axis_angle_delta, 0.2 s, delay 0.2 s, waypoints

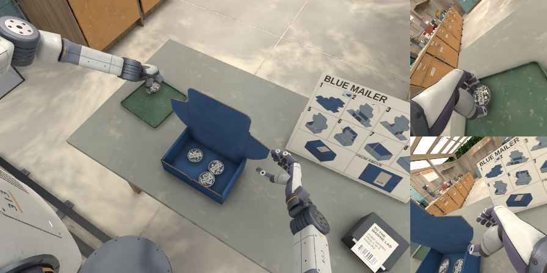R 614 -213 916, 1 93 -37, 100 -1 0, 60, tips 15 9 124, 21 84 125, 4 84 125, -13 85 121, -27 87 109. L 644 368 799, -1 4 -100, -91 -41 -1, 48, tips 15 -15 124, 21 -78 125, 4 -76 125, -12 -71 122, -27 -73 109. Base. Camera 227 -311 1656, 38 35 -86, 67 -74 -1

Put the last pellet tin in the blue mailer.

right position: 0.1 0.0 0.0; gripper: 6.0; thumb: 0.1 0.1 0.0; index: 0.0 0.0 0.0; middle: 0.0 0.0 0.0; ring: 0.0 0.0 0.0; little: 0.0 0.0 0.0
left position: -0.5 -0.5 3.4; rotation: -0.26 0.92 -0.28 0.2; gripper: 3.3; thumb: 0.1 -2.0 -0.3; index: 0.0 1.4 -0.2; middle: 0.0 0.6 -0.1; ring: 0.0 0.0 0.0; little: 0.0 -0.1 0.0
base: 0.0 -0.1 0.0
